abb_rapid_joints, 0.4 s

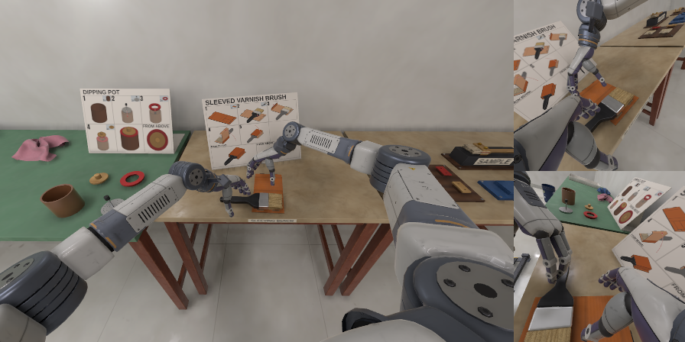R joints 69 54 -78 64 113 -57 -28, 627 -348 50, -21 24 -95, 85 53 -5, 88, tips 15 -4 125, 21 98 126, 4 98 126, -13 99 122, -28 98 106. L joints 69 -3 -79 61 82 -50 5, 549 -219 63, -26 -20 -95, -54 84 -4, 88, tips 15 4 124, 21 -99 126, 4 -98 125, -12 -99 122, -28 -99 105. Torso joints 664. Camera 124 -42 585, 66 -38 -64, -50 -87 0
T_ROB_R: MoveAbsJ [69.1,54.4,-77.6,63.9,113.4,-56.9,-28.5], vmax, fine, tool0;
T_ROB_R: g_MoveTo 87.5;
T_ROB_R: Set_thumb [14.8,-4.3,124.6];
T_ROB_R: Set_index [20.8,98.1,125.7];
T_ROB_R: Set_middle [3.6,98.3,125.9];
T_ROB_R: Set_ring [-12.6,98.9,121.6];
T_ROB_R: Set_little [-27.6,97.8,105.7];
T_ROB_L: MoveAbsJ [68.9,-2.6,-78.8,61.5,81.5,-49.8,5.1], vmax, fine, tool0;
T_ROB_L: g_MoveTo 87.8;
T_ROB_L: Set_thumb [15.4,4.3,123.9];
T_ROB_L: Set_index [21.0,-98.7,125.5];
T_ROB_L: Set_middle [4.1,-98.3,125.2];
T_ROB_L: Set_ring [-12.4,-99.2,121.5];
T_ROB_L: Set_little [-28.1,-98.9,105.2];
Set_torso [664.0];

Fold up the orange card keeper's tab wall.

T_ROB_R: MoveAbsJ [69.0,55.3,-78.3,65.7,110.9,-53.0,-21.6], vmax, fine, tool0;
T_ROB_R: Set_thumb [15.1,-5.2,124.5];
T_ROB_R: Set_middle [3.6,98.1,125.9];
T_ROB_R: Set_ring [-12.5,99.3,121.6];
T_ROB_R: Set_little [-27.7,98.7,105.6];
T_ROB_L: MoveAbsJ [68.9,-2.6,-78.7,61.5,81.5,-49.8,5.1], vmax, fine, tool0;
T_ROB_L: g_MoveTo 87.5;
T_ROB_L: Set_thumb [15.3,4.4,123.9];
T_ROB_L: Set_index [21.0,-98.2,126.3];
T_ROB_L: Set_middle [4.1,-98.1,125.2];
T_ROB_L: Set_ring [-12.5,-99.4,121.6];
T_ROB_L: Set_little [-28.3,-98.4,104.9];
